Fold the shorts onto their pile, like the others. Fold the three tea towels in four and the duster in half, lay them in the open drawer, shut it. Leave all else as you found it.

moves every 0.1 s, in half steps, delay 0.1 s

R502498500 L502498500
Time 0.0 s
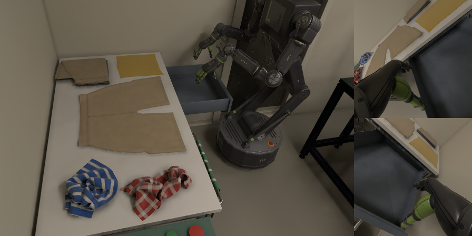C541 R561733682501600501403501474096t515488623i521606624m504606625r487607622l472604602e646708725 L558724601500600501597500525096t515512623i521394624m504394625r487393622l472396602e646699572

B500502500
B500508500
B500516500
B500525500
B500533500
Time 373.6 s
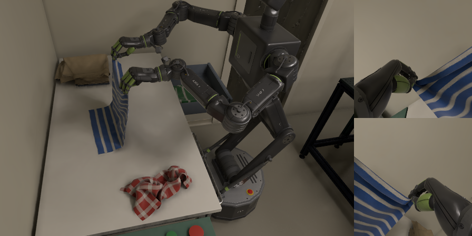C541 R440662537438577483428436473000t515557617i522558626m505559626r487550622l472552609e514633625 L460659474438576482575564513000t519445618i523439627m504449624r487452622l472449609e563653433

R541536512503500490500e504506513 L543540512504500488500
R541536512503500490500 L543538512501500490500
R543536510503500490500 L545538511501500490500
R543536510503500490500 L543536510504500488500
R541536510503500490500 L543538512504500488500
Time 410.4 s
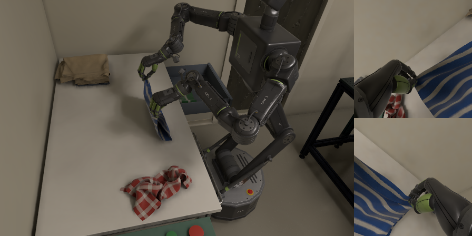C541 R471691546475596493407474473000t518546621i522559625m505557625r487552622l472554609e517638631 L490691480475596493593526524000t519449620i522438627m504452621r487449622l472447610e572664429

R500484500 L502478500504492501500
R496482499 L498472500504486501500
R492484499500500498500 L494474497504484501500
R486490496 L486482496502488500500
R481494493 L481492493502492500500
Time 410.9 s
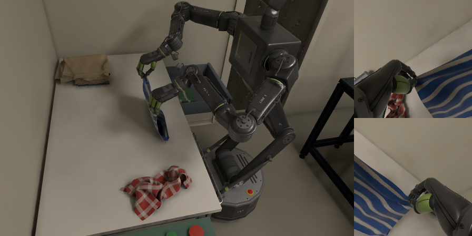C541 R470688545475597493407474473000t518546621i522559625m505557625r487552622l472554609e517637631 L488686480475597493590526534000t519449620i522438627m504452621r487449622l472447610e569663431

R473498492 L473498492502494500500
R467498491 L467498489
R471500490 L469496489500496502500
R477500493 L477498493
L488498496
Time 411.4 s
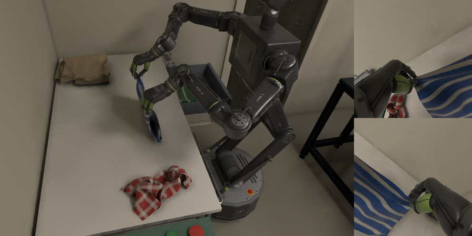C541 R462688543476597493407475473000t518546621i522559625m505557625r487552622l472554609e515637628 L480686477475597493589525539000t519449620i522438627m504452621r487449622l472447610e565662434

R500496500
hold
R502498500
hold
hold
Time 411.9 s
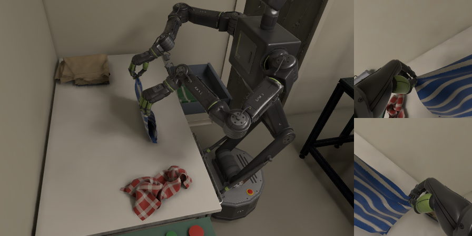C541 R461688543475597493407474473000t518546621i522559625m505557625r487552622l472554609e515637627 L479686477475597493588526539000t519449620i522438627m504452621r487449622l472447610e565662434

hold
hold
hold
hold
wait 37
R496502497 L496504499
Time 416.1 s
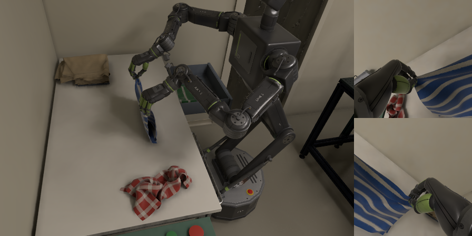C541 R460688543475597493407474473000t518546621i522559625m505557625r487552622l472554609e515637627 L479686477475597493588526539000t519449620i522438627m504452621r487449622l472447610e565662434

R488510496e494498487 L490514497500502500500
R481518493500502502500 L483524493498506500500e500502500
R475520492 L475530492498508502500
R473524490498504502500 L471530490498506502500
R473528492498504502500 L475534492498506500500
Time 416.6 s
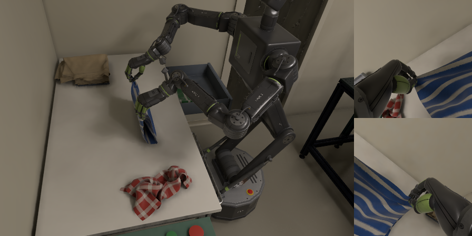C541 R455693541475596493407474474000t518546621i522559625m505557625r487552622l472554609e514638624 L474692475474596493590526535000t519449620i522438627m504452621r487449622l472447610e565663435

R473524492498504502500 L475530492498508502500
R473524492 L473530492498508502500
R473526492499502504500 L473530490500506502500
R473528492499500504500 L473530490
R471528492499498504500 L473530492499502504500m501503498
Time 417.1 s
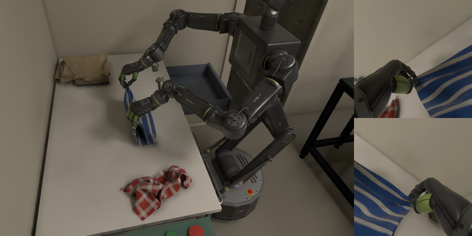C541 R447701539473596493407472477000t518546621i522559625m505557625r487552622l472554609e512643618 L465701473474596493592527529000t519449620i522438627m504452621r487449622l472447610e564666437

R471530492 L473530494497502504500
R473530492500498502500 L471530492
R473530490499498504500 L471528492500502502500m500504498
R471530492499498504500 L473528490499502504500
R471530492e495514467 L473530490497502504500e485502522
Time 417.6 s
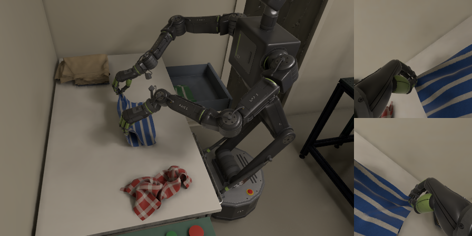C541 R438710536471595492408470475000t518546621i522559625m505557625r487552622l472554609e511649612 L457710471472596493592529527000t520449620i522438627m505452621r487449622l472447610e561668442

R471528490499498504500 L473530492
R471528490 L471528492499502504500
R473530492499500504500 L473530492
R473528492 L473530492499500504500
R473528492499500504500 L473528492
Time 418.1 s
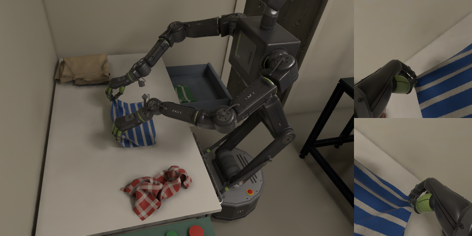C541 R430719534469595491409468474000t518546621i522559625m505557625r487552622l472554609e510654603 L448719468470595492591531526000t519449620i522438627m504452621r487449622l472447610e557670448

R473528492499500504500 L471528492499500504500
R471530492499500504500 L471528492
R473528492 L475530492
R479522493 L481524493
R486514496 L486514496498500502500
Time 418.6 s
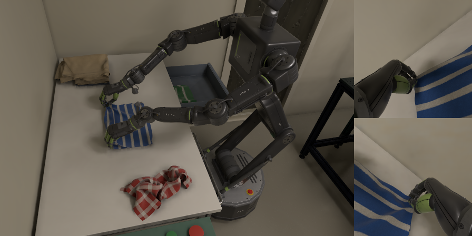C541 R421728532467594491410466474000t518546621i522559625m505557625r487552622l472554609e511660591 L440728466468594492591533526000t519449620i522438627m504452621r487449622l472447610e551670460

R496506499
R502500500 L502498500
hold
hold
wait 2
R506496503 L506496501
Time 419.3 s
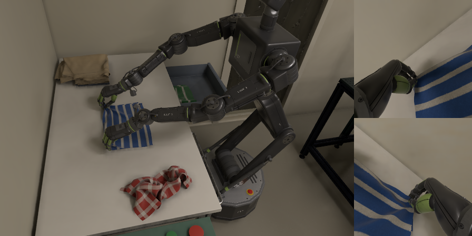C541 R419730531467594491410466474000t518546621i522559625m505557625r487552622l472554609e512662586 L438730465467594491591534525000t519449620i522438627m504452621r487449622l472447610e549670466

L508494501
hold
hold
hold
hold
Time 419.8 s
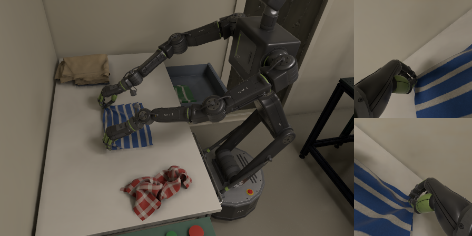C541 R420730532467594491410466474000t518546621i522559625m505557625r487552622l472554609e512662587 L438730466467594491591534525000t519449620i522438627m504452621r487449622l472447610e549670465

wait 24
Rt504533479i498474488m499488494 Lt502471481i498530487m500503499
Rt501520490i498483493m499493496r500503500l500503500 L504496501t499485491i498521492m500498501r500497500l500496500
R504494501t499499500i499494498m499500499r500506500l500506500 Lt497506501i499509497m500491503r500493500l500493500
R504492501t498486503i500503500m500505500r501509500l500508500 L502494500t496518504i500502499m500487504r500491500l500490500
R504492501t498483503i501505500m501507500r500509500l500507500 L502492500t496523504i500499498m500482504r500491500
R504494501498502500500t498483502l500507500 Lt495521504i500499499m500485503l500494500
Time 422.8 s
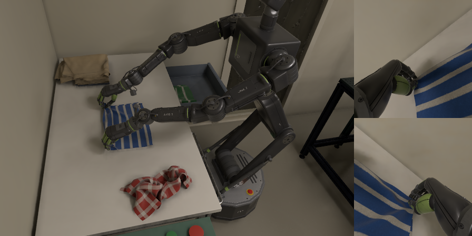C541 R420729531467594491410466474005t516539623i520559625m504560625r487559622l472560609e512662587 L438729465467594491591534525001t517458622i521440626m504444624r487442622l472440610e549670465

R504494501t500489501i501507500m500507500r500507500l500509500 L504494501t498513501i500493500m500490501r500492500l501492500
R504494501t500495500 Lt500505500m500496500
Rt501497500i500505500m500505500r500506500l501506500 L504494501t501503500i500494501m500497500r500493500l500493500
Li500496500
R504496501t500499500m500501500r500502500 L504496501500500502500t500501500m500499500
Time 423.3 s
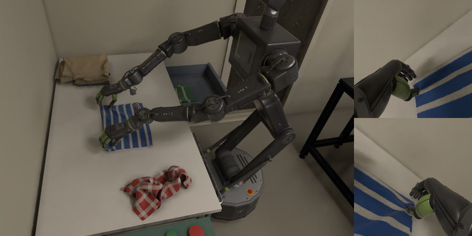C541 R419728531467594491409466475029t515525624i521569625m504569625r487569622l473571609e512661587 L438728466467594491591534525029t515476625i521432626m504431626r487431622l472429610e549669465

hold
hold
hold
R508478501500500498500t500497500i500502500m500503500r500503500l500503500 L506476501500500498500t500502500i500498500m500497500r500498500l500497500
R510456501503500496500t500494500i500506500m500506500r500506500l500506500e489466517 L510456501501500496500t500506500i500495500m500494500r500494500l500494500
R514438504503498494500t500494500i500506500m500506500r500506500l500506500e486452526 L516438500501500494500i500494500m500494500
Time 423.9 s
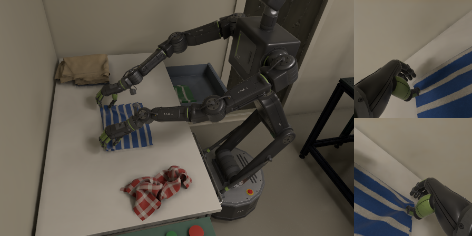C541 R420727531468594491409466475030t515524624i521570625m504570625r487570622l473572609e512660588 L438727466467594491591534525031t515476624i521430625m504430626r487430622l472428610e549669463

R523434505503498492500t500495500i500505500m500505500r500505500l500505500e485450532 L524434504503500490500t500505500r500495500l500496499
R533436509503498490500t500497500i500503500 L531434507504502488500t500503500i500497500m500497500l500497499
R541444508504496486500t500497500i500503500m500503500r500503500l500503500 L539442510502504488500t500503500i500497500m500497500r500497500l500497500e510472457
R551448512504496486500 L549446511502504486500
R561450513506496487500t500497500i500503500m500503500r500503500l500503500 L559450513504504486500t500503500i500497500m500497500r500497500l500498500
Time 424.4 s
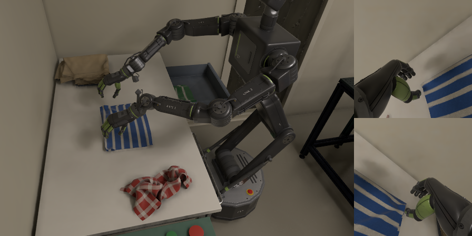C541 R426711533475597493407474472044t515517624i521577625m504577625r487577622l473579610e508647599 L445711467475597493593526524044t515483624i521423625m504423626r487423622l472420609e553663451

R571456514506496487500 L571456514504504486500
R581460514504496486500t500497500i500502500m500502500r500502500l500502500 L579460516504504486500t500503500i500497500m500498500r500498500l500497500
R590468517504496486500e509466548 L590468519504504486500i500498500l500498500
R596476520504496486500t500498500i500502500m500502500r500502500l500502500 L594476522502502486500t500502500m500498500r500498500l500498500e532492460
R584486517504498488500 L582486520502502488500e527492470
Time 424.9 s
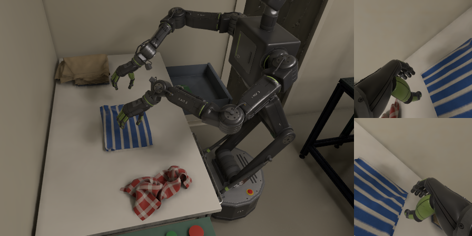C541 R446700537486599496406486468051t515514624i521580625m504580625r487581622l473583610e510637614 L465700471487599497597514521051t515486624i521420625m504420626r487420622l472417609e561660437

R563492511503498490500i500501500 L560492515501502490500
R533498507 L533500507
L510500501
L502500500
R502498498
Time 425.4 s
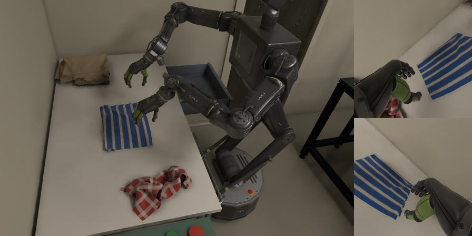C541 R460698540493600498406493466054t515513624i521581625m504582625r487582622l473584610e512634620 L478698474493600497598507520053t515487624i521419625m504419626r487418622l472416609e566659432

hold
hold
R513498492500504500500 L505498497500508500500
R525500479500508500500 L505500493500514500500
R537502465500510500500 L508502487502522500500
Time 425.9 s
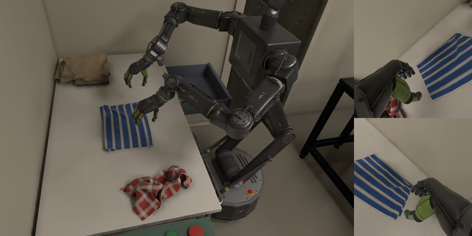C541 R462698538493600498405493468054t515513624i521581625m504582625r487582622l473584610e511634618 L479698474493600498598507517053t515487624i521419625m504418626r487418622l472416609e567659431

R547502456500514500500 L511502483502528500500
R549502455500516500500 L513504480500530500500
R551504455500516500500 L513504482500532498500
R551504455500516500500e489502440 L511504483500532498500
R551504455500516500500 L511502483500530500500
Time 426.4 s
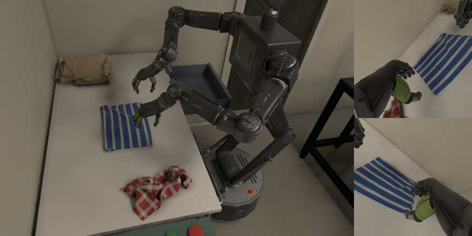C541 R473699528493600499402493480054t515513624i521581625m504582625r487582622l473584610e509636608 L481700470494600500600506492053t515487624i521419625m504418626r487418622l472416609e573658426

R551502455500516498500 L511502483500530500500
R551504455500516498500 L510502485500532500500
R549504457500516500500 L511504483500532498500
R551504457500516500500 L511504483500530498500
R551504455500514500500e506512432 L510502485500530500500
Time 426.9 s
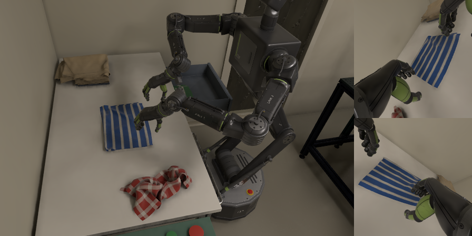C541 R487701515494600500400494496054t515513624i521581625m504582625r487582622l473584610e507639591 L483701465495600502593505463053t515487624i521419625m504418626r487418622l472416609e577657423

R551502455500514500500e511510429 L512502486500532500500
R549502457500516500500e512508433 L510502485500532500500
R549504457498516500500 L508502485500532500500e493502503
R551504457500516498500 L510504485500532498500
R549500459500516500500e523526439 L510498487500530500500
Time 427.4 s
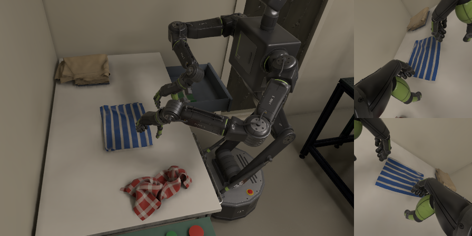C541 R500703502494600501401494511054t515513624i521581625m504582625r487582622l473584610e510642572 L486703460496600504578505437053t515487624i521419625m504418626r487418622l472416609e578657422

R539502467500512500500e523540453 L509504491498524500500
R528500478500508500500 L507500493498518500500
R514500490
R506500499 L502498502500502500500
R502498502498500500500
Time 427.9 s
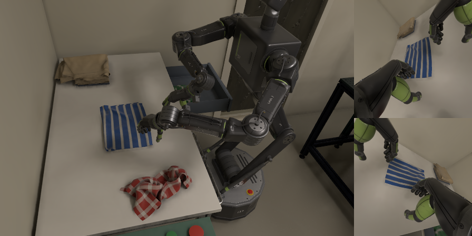C541 R509703493495600502402494520054t515513624i521581625m504582625r487582622l473584610e515648560 L487703457497600504564505424053t515487624i521419625m504418626r487418622l472416609e576657423

hold
R502498502500500500500
hold
L502500502
L500500502
hold
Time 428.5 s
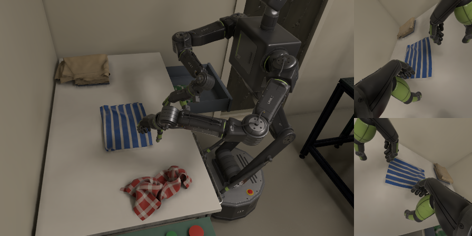C541 R509703493495600501402495520054t515513624i521581625m504582625r487582622l473584610e516648560 L487703457497600504564505424053t515487624i521419625m504418626r487418622l472416609e576657423

hold
hold
B501502497
B503507489
B506515478
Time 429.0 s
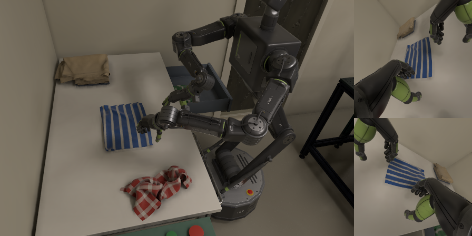C541 R509703494495600501402495521054t515513624i521581625m504582625r487582622l473584610e515648560 L486703458497600504564505423053t515487624i521419625m504418626r487418622l472416609e576657423

B509523466
B512530456
B515535447
B518540439
B521545432
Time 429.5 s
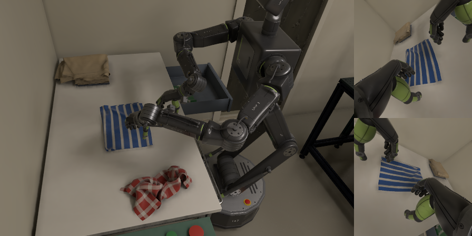C541 R500703494495600502407494536054t515513624i521581625m504582625r487582622l473584610e517648559 L472703462497600505551505414053t515487624i521419625m504418626r487418622l472416609e557658415

B522548427
B523549423
B523550423
B523550424
B522548427
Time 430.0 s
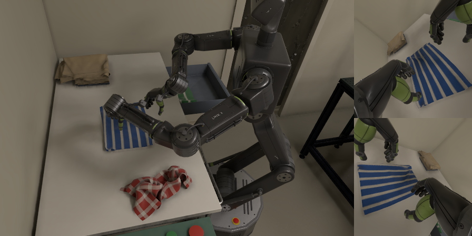C541 R484703499496600503421495561054t515513624i521581625m504582625r487582622l473584610e519648557 L448704476499600505524505403053t515487624i521419625m504418626r487418622l472416609e517658407

B521544432
B519541437
B516536445
B513530454
B510524464
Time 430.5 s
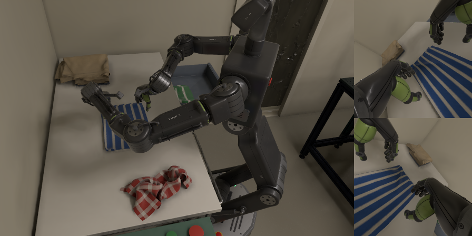C541 R471703507497600504438495578054t515513624i521581625m504582625r487582622l473584610e519648555 L431704493501600505500505400053t515487624i521419625m504418626r487418622l472416609e480657410

B506517475
B503509487
hold
hold
hold
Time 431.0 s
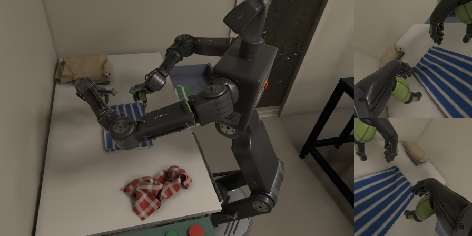C541 R469703509497600504443495582054t515513624i521581625m504582625r487582622l473584610e520648554 L428703498501600505494505400053t515487624i521419625m504418626r487418622l472416609e469657412

hold
hold
hold
hold
hold
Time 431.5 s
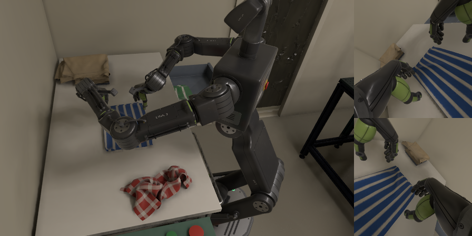C541 R469703509497600505443495582054t515513624i521581625m504582625r487582622l473584610e520648553 L428704498501600505494505400053t515487624i521419625m504418626r487418622l472416609e469657412

hold
hold
R502510500 L502508500
R502522502498500500500 L504522501498500500500
R503534505 L504536503
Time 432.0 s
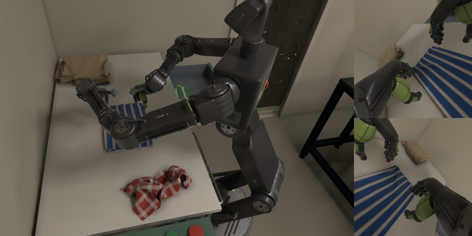C541 R469705509497600504443495582054t515513624i521581625m504582625r487582622l473584610e520649553 L428705498501600505494505400053t515487624i521419625m504418626r487418622l472416609e469658412

R503544505498500498500e508536499 L504544503498500502500
R503550505496500497500e512550498 L506548503496500501500
R502550502496500499500e516554498 L506548503
R502548502496500499500e517552496 L504548503498500502500
R504548503e513542494 L504548503498500502500
